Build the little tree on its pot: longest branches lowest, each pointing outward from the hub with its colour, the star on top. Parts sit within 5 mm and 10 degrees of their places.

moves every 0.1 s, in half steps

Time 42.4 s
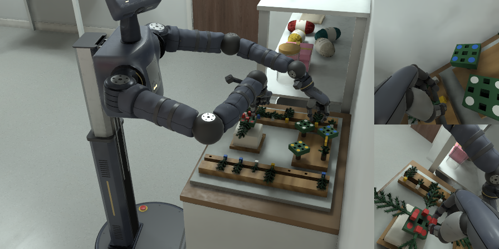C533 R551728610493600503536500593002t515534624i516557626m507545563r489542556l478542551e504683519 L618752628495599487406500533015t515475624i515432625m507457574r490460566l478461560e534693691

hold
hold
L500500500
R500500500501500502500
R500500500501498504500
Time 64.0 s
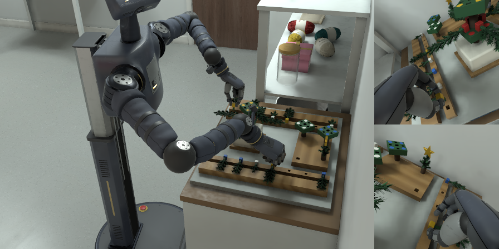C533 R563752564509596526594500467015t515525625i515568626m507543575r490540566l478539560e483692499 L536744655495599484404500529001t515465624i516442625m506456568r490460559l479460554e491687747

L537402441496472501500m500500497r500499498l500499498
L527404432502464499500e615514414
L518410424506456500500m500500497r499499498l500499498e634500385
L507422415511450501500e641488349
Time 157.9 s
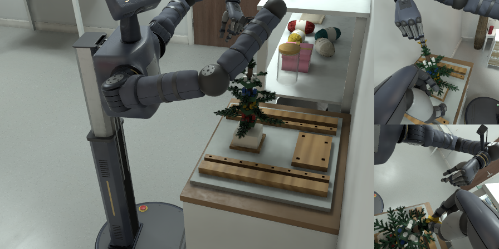C533 R546665612498600507462493592000t516538624i517556626m507545563r490543556l478541551e510652537 L526671659462591482457500590016t515475624i515431626m506457574r490459566l478460560e489657747

R500510500
R499508498
R499504498
R500504500
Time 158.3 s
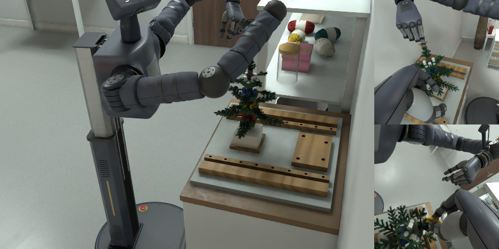C533 R546667611498600507462493592000t516538624i517556626m507545563r490543556l478541551e510653536 L526671659462591482457500590016t515475624i515431626m506457574r490459566l478460560e489657747

R500506500
R500508500
R500510500
R500510500
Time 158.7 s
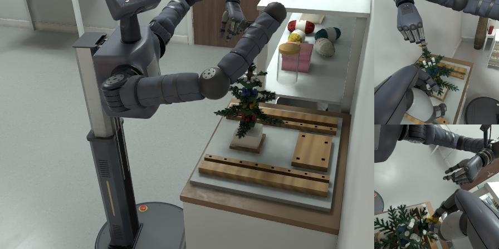C533 R546669612498600507462493592000t516538624i517556626m507545563r490543556l478541551e510654536 L526671659462591482457500590016t515475624i515431626m506457574r490459566l478460560e489657747

R500510500
R498510501
R498508501
hold
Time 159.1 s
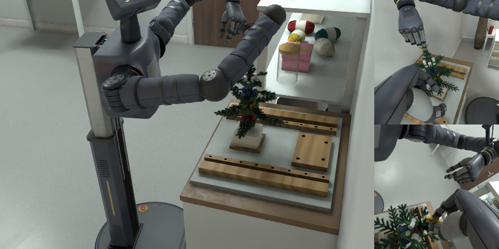C533 R546671612498600507462493592000t516538624i517556626m507545563r490543556l478541551e510656535 L526671659462591482457500590016t515475624i515431626m506457574r490459566l478460560e489657747

hold
Rt501506499i501494498 Lt500509500i500491500
Rt500501500i500499500 Lt500517500i500483500
Rt500498500i500502500
Rt500497500i500502500
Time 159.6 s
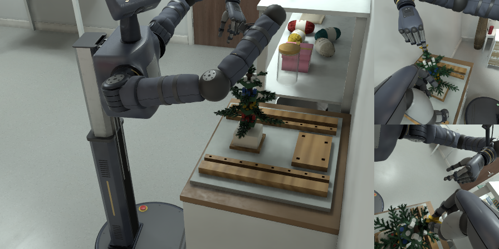C533 R546671612498600507462493592000t516537625i517557626m507545563r490543556l478541551e510656535 L526671659462591482457500590037t515489624i515417626m506457574r490459566l478460560e489657747

Rt500496500i499503500
Rt500492499i499508499m500500502r500499502l500499502
Rt500485499i499515499m500501504r500497503l500499504
Rt499479500i499521499m500499504r500498506l500499503
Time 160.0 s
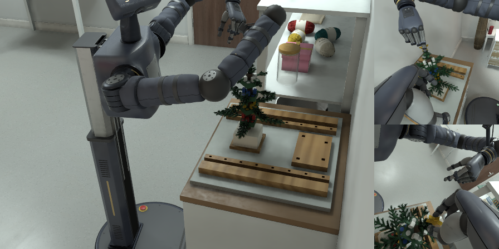C533 R546671612498600507462493592012t516528624i516565625m507545565r490542558l478541553e510656535 L526671659462591482457500590042t515492624i515415626m506457574r490459566l478460560e489657747

Rt499480500i499521500m500498507r500499504l501499505
Rm500498507
Ri500506500r500500502l501499504
Rm500500503r500500502l500500502
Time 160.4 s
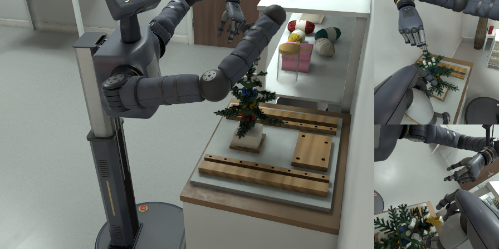C533 R546671612498600507462493592040t515509624i515585625m507543573r490540562l479539558e510656535 L526671659462591482457500590042t515492624i515415626m506457574r490459566l478460560e489657747

Rr500500502
Rr500500502l500500501
Rr500500502
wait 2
R499498498
R499488498
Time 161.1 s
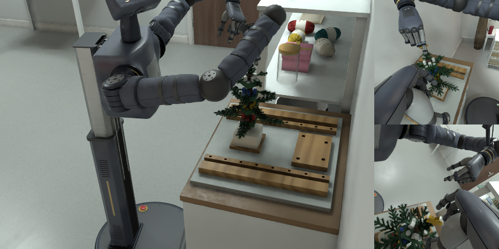C533 R546670611498600507462493592041t515508624i515586625m507543574r490540566l479539560e510656535 L526671659462591482457500590042t515492624i515415626m506457574r490459566l478460560e489657747

R500470500
R499458496e498470511
R499458485
R500466462
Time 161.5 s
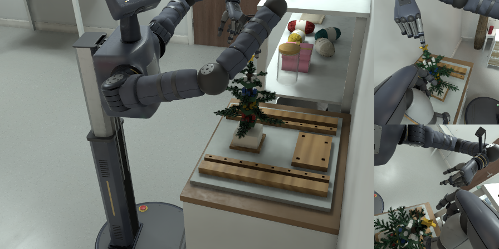C533 R546662610498600507462493592041t515508624i515586625m507543574r490540566l479539560e509651537 L526671659462591482457500590042t515492624i515415626m506457574r490459566l478460560e489657747

R501476430
R502488402e481500450
R504500387e472508438
R504508387e474512441
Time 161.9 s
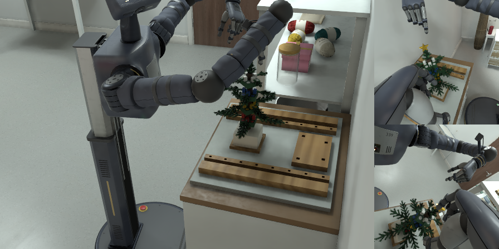C533 R547661589498600508462492592041t515508624i515586625m507543574r490540566l479539560e505651527 L526671659462591482457500590042t515492624i515415626m506457574r490459566l478460560e489657747

R502512396e474516448
R503514415498500501500e478512459
R502512438
R500506464
